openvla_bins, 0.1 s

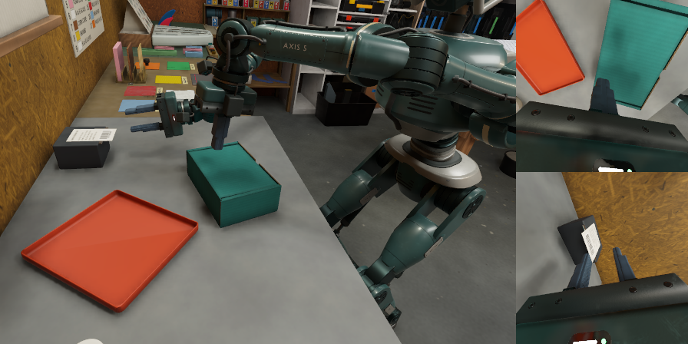R -330 -136 799, -97 18 -16, -7 -83 -55, 38. L -85 -61 636, -23 86 46, 85 -5 52, 0. Base. Camera 460, 9 -83 -54

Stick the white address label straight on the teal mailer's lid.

119 134 130 128 128 128 88 128 128 128 128 128 128 0 128 128 128
